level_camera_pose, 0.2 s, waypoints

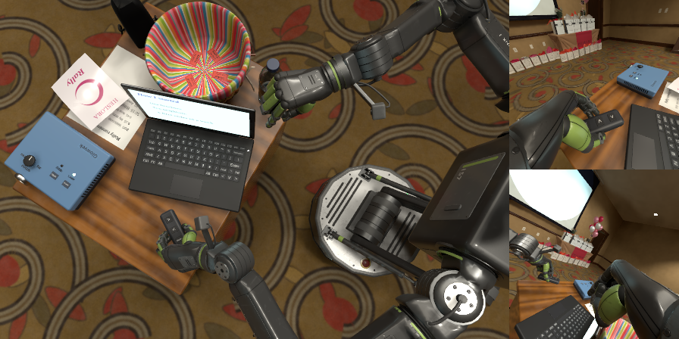R 33 640 205, -54 78 -32, -77 -61 -19, 0, tips 21 45 80, 17 48 124, 6 43 74, -10 40 67, -22 38 60. L -197 825 -23, -29 83 47, 88 4 47, 32, tips 16 -24 124, 23 -71 125, 6 -71 125, -10 -43 56, -22 -41 51. Camera 970, 0 99 16, 100 0 0
R508660301446578468423439481000t500500500i500500500m500500500r500500500l500500500 L451706244471583547588504547032t500500500i500500500m500500500r500500500l500500500

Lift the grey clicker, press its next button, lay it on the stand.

R508660301447578468423439481000l500500501 L447718239468585543581502558017t503469490i499517495m500514495l501501501
